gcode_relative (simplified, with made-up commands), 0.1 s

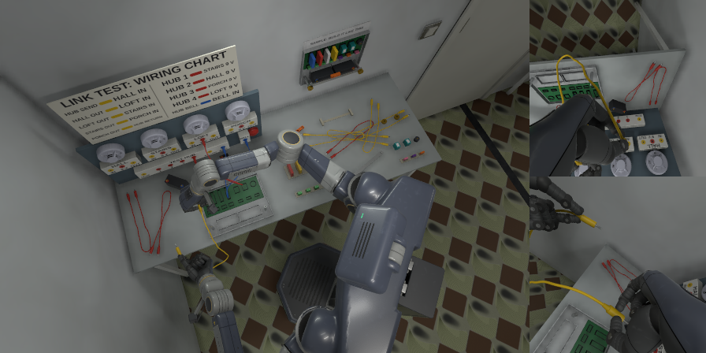R 598 3 318, -12 -12 -99, 70 70 -17, 1, tips 18 34 106, 19 56 108, 7 45 62, -11 42 56, -22 42 51. L 565 188 323, 97 -26 0, 7 26 96, 0, tips 15 -39 125, 16 -56 126, 6 -45 63, -10 -43 56, -22 -41 52. Base. Camera 220 192 1474, 17 -32 -93, -91 -41 -3

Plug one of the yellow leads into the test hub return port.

T1 G91 G1 X-0.4 Y-0.3 Z0.2 A0.0 B0.0 C0.0 S0.6
T2 G91 G1 X-0.4 Y-0.1 Z0.2
M100 (base) 1.1 2.2 -0.9
